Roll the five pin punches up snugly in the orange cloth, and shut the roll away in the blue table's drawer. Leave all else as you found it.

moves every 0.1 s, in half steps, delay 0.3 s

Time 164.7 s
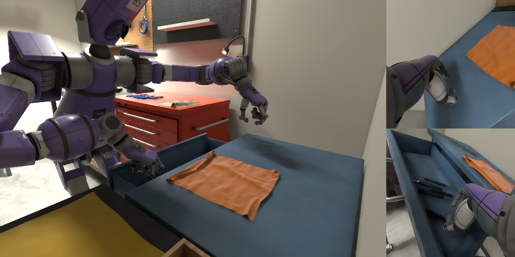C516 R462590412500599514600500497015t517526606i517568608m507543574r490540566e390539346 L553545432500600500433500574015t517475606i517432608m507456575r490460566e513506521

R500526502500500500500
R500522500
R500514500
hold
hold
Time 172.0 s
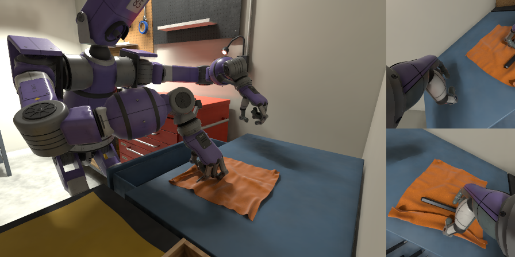C516 R510570388494594533576526441027t516519607i516578607m506544574r490540566e425529356 L553545432500600500433500574015t517475606i517432608m507456575r490460566e513507521

R495466503i500496500
R493458506i500495500
R493454506
R495468505i500498500
hold
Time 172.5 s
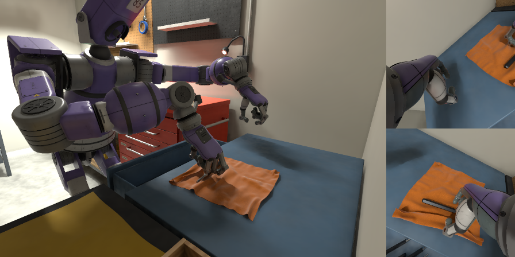C516 R510566388494594533576526441028t516518606i516579608m506543574r490540566e426526355 L553545432500600500433500574015t517475606i517432608m507456575r490460566e513506521

hold
R500500500
R498498502t500497501i500503500
R487498517496492501500t499492508i499508508
R475498536490482500500t499489514i499513517
R456496561484468499500t499485515i499515515
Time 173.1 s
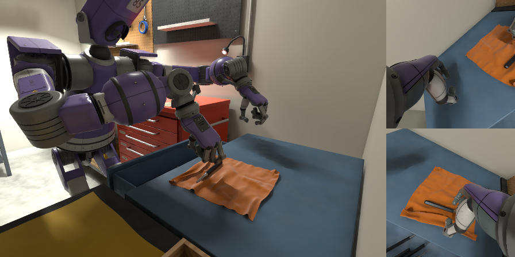C516 R509559389494594533576526441027t516518607i516575608m506543574r490540566e426523354 L553545432500600500433500574015t517475606i517432608m507456575r490460566e513506521

R440492583479458496500t500488510i500508508e502490498
R429494595476452495500t502493504i500506502e506488501
R425498600476450495500t501497501e514492507
R435514596481448496500t500498500i500502500e515502513
R447534585485446499500
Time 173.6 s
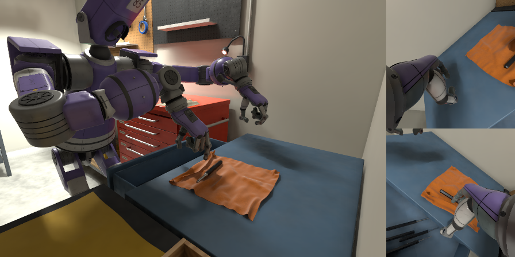C516 R498558402489598518589517458054t515500624i515593625m506543574r490540566e426523354 L553545432500600500433500574015t517475606i517432608m507456575r490460566e513507521

R464556571493446504500t499499500
R478572558497448507500
R488578548500450508500
R489580543502454508500
R492576530501468506500e499528513
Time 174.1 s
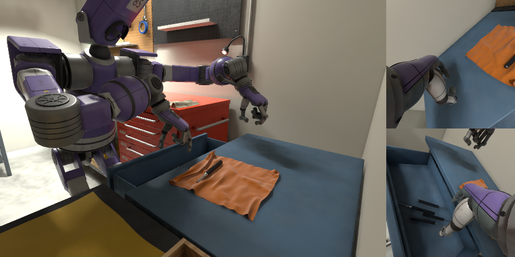C516 R485566423487599499599513501057t515497625i515596625m506543574r490540566e429524357 L553545432500600500433500574015t517475606i517432608m507456575r490460566e513506521

R496572517501482504500
R499558506
R500544502500498500500
R500522500
hold
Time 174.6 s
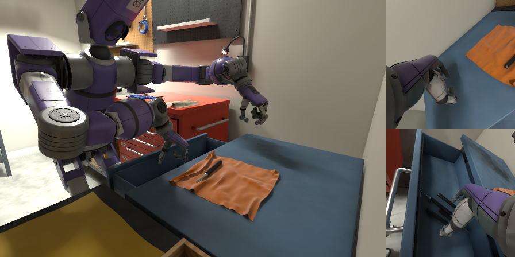C516 R483586431483598494594518530058t515497625i515596625m506543574r490540566e429532361 L553545432500600500433500574015t517475606i517432608m507456575r490460566e513506521

hold
hold
R498514500
R498528500
R498534500
R500528500
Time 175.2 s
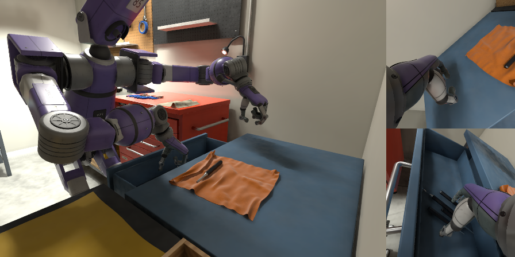C516 R483590431483598494594518530058t515497625i515596625m506543574r490540566e428536362 L553545432500600500433500574015t517475606i517432608m507456575r490460566e513506521

R507520503
R516512507500502500500
R523506511500504500500
R525502513
R525500511500504500500
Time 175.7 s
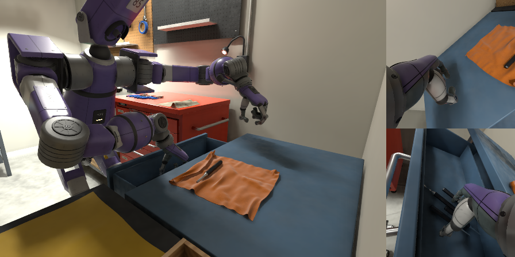C516 R483597432483598494594518530058t515497625i515596625m506543574r490540566e427539363 L553545432500600500433500574015t517475606i517432608m507456575r490460566e513506521

R523500509e517496513
Re510496506
R505500503
hold
R500500500
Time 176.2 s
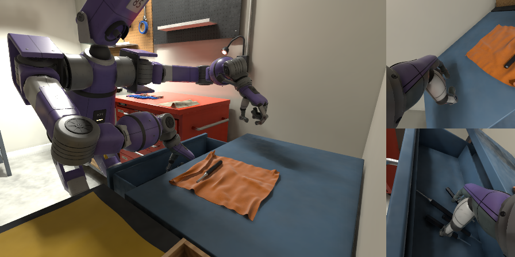C516 R489597434482598495594518527057t515497625i515596625m506543574r490540566e431540368 L553545432500600500433500574015t517475606i517432608m507456575r490460566e513506521

R500498500t500502500i500497500
R500488498t500506499i500491495
R500478498502502498500t500509495i500488489
R515478501503504493500t500511488i501488483
R533484503503506487500t501512483i502490487
R553492507504508483500t501510487i502490494
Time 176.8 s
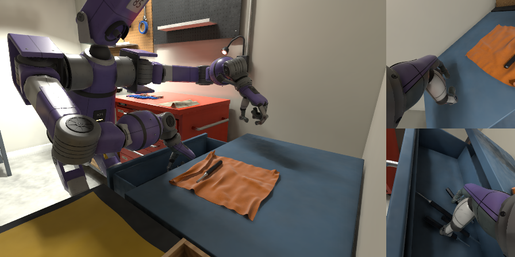C516 R489596434483598495595518527049t515502624i515588623m506543574r490540566e432539368 L553545432500600500433500574015t517475606i517432608m507456575r490460566e513506521

R561498507504510481500t501512493i500496499
R555498507504508483500i500495500
R536500505503506487500t500501499i500496499e506502511
R517500502i501498500
Rt500501500i500499500
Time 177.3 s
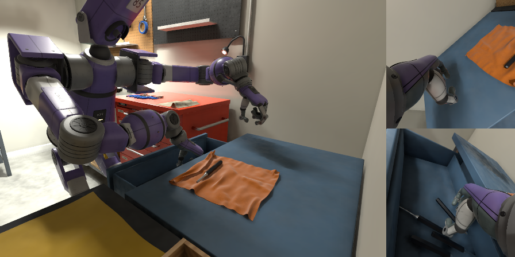C516 R501593436495600499598505521023t517520607i517573608m506543574r490540566e433540370 L553545432500600500433500574015t517475606i517432608m507456575r490460566e513506521

hold
R500500500t500501500i500497499
Rt500501500i500500499
R502506500500508498500i500501500
R502514502500516498500
